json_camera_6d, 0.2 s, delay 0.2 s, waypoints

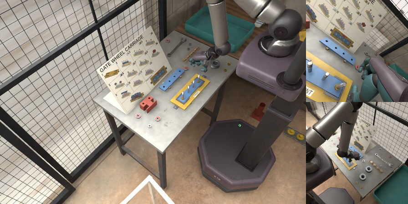R 259 -190 1357, 6 58 81, -76 -50 42, 25, tips 17 19 107, 16 74 108, 6 44 75, -10 40 66, -21 40 59. Base. Camera 1883, -6 -58 -81
{"arm": {"position": [0.259, -0.190, 1.357], "rotation": [-0.647, 0.641, -0.413, -0.760, -0.497, 0.419], "gripper": 0.025, "thumb": [0.017, 0.019, 0.107], "index": [0.016, 0.074, 0.108], "middle": [0.006, 0.044, 0.075], "ring": [-0.010, 0.040, 0.066], "little": [-0.021, 0.040, 0.059]}, "base": [0.000, 0.000, 0.000]}

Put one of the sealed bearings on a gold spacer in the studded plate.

{"arm": {"position": [0.209, -0.236, 1.426], "rotation": [-0.644, 0.639, -0.422, -0.763, -0.496, 0.414], "gripper": 0.024, "thumb": [0.016, 0.019, 0.107], "index": [0.016, 0.074, 0.108], "middle": [0.006, 0.044, 0.075], "ring": [-0.010, 0.040, 0.065], "little": [-0.021, 0.039, 0.060]}, "base": [0.000, 0.000, 0.000]}
